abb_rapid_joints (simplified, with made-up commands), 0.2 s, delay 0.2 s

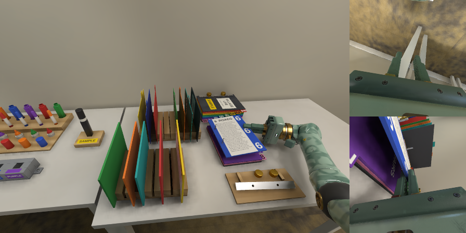R joints 43 35 15 45 142 -115 34, 576 -412 915, 49 87 -9, 1 10 99, 5. L joints -16 6 -13 119 38 -95 39, 294 149 662, 19 -22 -96, 8 97 -21, 28. Torso joints 287. Base. Head -12 37. Camera 171 -19 1337, 78 -17 -61, -21 -98 0
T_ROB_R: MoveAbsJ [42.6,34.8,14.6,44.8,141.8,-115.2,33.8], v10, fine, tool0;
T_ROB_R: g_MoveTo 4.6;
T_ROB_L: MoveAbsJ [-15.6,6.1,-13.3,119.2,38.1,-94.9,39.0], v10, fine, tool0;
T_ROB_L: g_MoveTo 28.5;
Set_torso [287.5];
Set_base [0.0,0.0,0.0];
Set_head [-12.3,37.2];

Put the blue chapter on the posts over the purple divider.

T_ROB_R: MoveAbsJ [42.6,34.9,14.3,44.2,140.1,-114.9,32.2], v20, fine, tool0;
T_ROB_R: g_MoveTo 34.5;
Set_base [0.0,0.1,0.0];
